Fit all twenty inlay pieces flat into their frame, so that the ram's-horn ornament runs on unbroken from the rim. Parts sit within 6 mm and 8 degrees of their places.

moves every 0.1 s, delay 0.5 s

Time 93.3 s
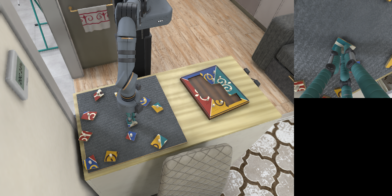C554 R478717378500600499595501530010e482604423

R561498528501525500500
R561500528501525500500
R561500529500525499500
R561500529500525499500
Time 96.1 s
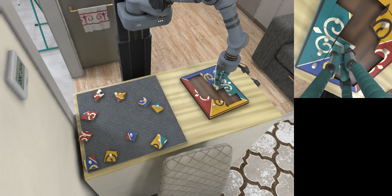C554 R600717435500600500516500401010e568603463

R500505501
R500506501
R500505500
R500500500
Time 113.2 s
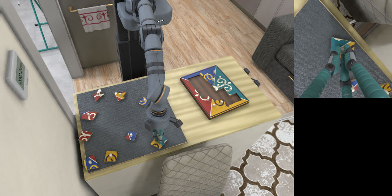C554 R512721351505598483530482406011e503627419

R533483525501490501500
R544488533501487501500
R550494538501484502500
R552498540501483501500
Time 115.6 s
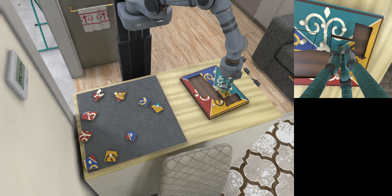C554 R605716423513599495597486478011e562604456

R499501500499501503500
R500503500499501503500
R500505500499500502500
R500506500
R499505500
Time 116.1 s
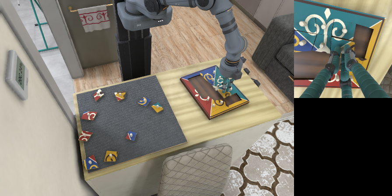C554 R605716423513599495597486478011e562605456

R500505500
R500506501
R500506501
R500504501
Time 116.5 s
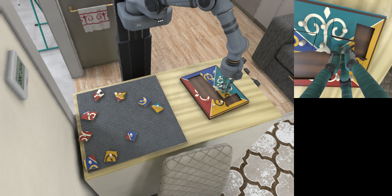C554 R605718423510599494597489478011e564606457

hold
hold
R500502500500500500510
R500502500500500500507
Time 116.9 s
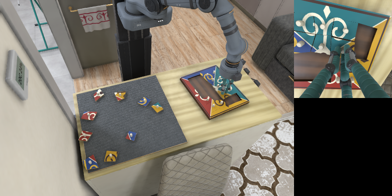C554 R605720423510599494597489478011e564608457

hold
hold
R500499500500500500506
R500497500
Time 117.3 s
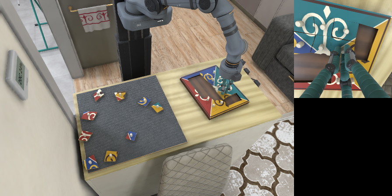C554 R605720423510599494597489478013e565608457

R500494500500500500512
R499489500
R494485501500499500515
R484482500500497501500
R470483499500494501500
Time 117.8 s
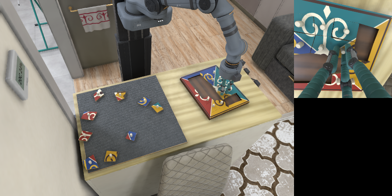C554 R605721423510599494597489478020e564608457

R455487499500490502500
R443491499500488502500
R437495499500487502500
R433499499500486503500
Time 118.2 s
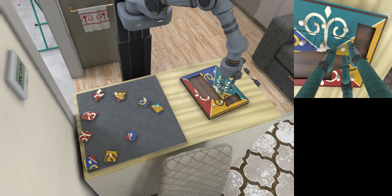C554 R603715423510599494597489479037e562602457

R432501499501486503500
R433501499501486503500
R432500499501486503500
R433500499500486502500
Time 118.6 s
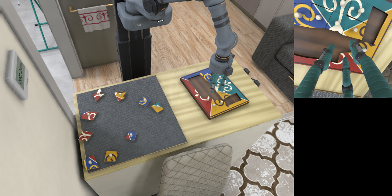C554 R583710423509599494599491493044e548591454

R433500499500486502500
R432500499501486503500
R433500499501486503500
R433501499501485502500
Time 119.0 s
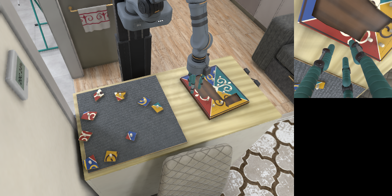C554 R554710422507600495599494515044e531584449

R433501500501485502500
R433501500500486502500
R433502499500486503500
R433505499501486503500
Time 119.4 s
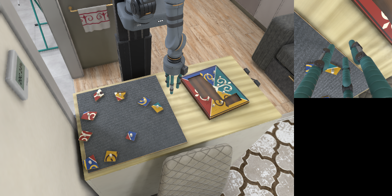C554 R525710421505600497594497535044e511581444

R435507499501486502500
R439508500501487502500
R448508499500489502500
R462507500500492502500
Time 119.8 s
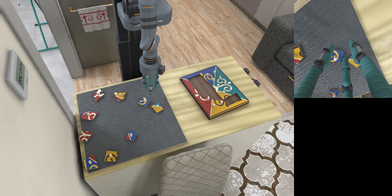C554 R496710421503600498584499554044e489581441

R479504499500495501500
R491502499
R497501499500499501500
R499500500
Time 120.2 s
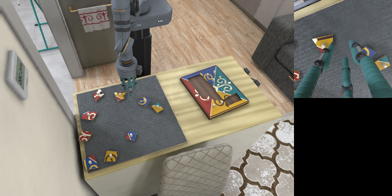C554 R469713421501600499572500570044e469584439

hold
hold
R500504500500500500492
R500508500500500500482
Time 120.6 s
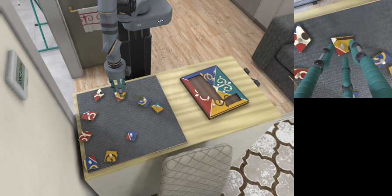C554 R461715420500600500567500574044e464585439

R500512500
R500514500500501500481
R501512500
R501507500500500500500
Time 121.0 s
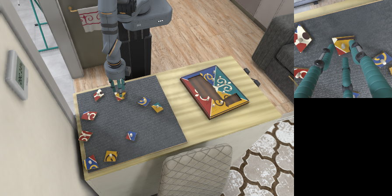C554 R461715420500600499567501574044e464585439

R500503500
hold
hold
R500500500500500500483
